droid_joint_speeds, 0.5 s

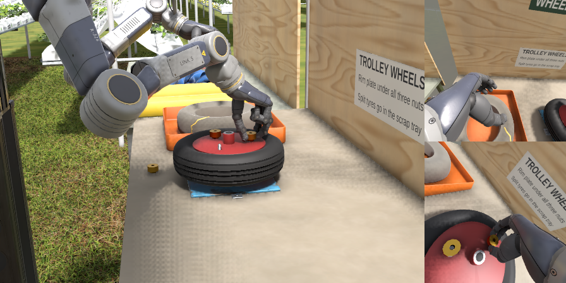R joints 43 42 -86 97 26 -64 28, 498 -70 108, 0 0 -100, 92 40 0, 18, tips 13 31 124, 24 65 126, 5 62 124, -10 41 57, -22 41 51. L joints 82 22 -45 107 61 -82 10, 460 311 242, 23 -64 -73, -96 -27 -6, 65, tips 15 -7 124, 21 -87 125, 4 -87 126, -13 -87 122, -28 -89 109. Torso joints 716. Base. Camera 290 -1253 457, 9 95 -29, 99 -11 -3

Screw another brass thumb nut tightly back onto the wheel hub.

[-1.04, -0.11, 0.62, -0.37, -0.86, -1.21, 1.91, 0.96, -0.007, -0.039, 0.016, 0.005, 0.025, 0.009, 0.000, 0.013, 0.006, 0.001, 0.001, -0.001, 0.000, 0.000, 0.000, -0.01, 0.01, 0.00, 0.00, 0.00, 0.00, 0.01, 0.33, 0.000, 0.000, 0.000, 0.000, 0.000, 0.000, 0.000, 0.000, 0.000, 0.000, 0.000, 0.000, 0.000, 0.000, 0.000, -0.002, 0.000, 0.000, 0.000]
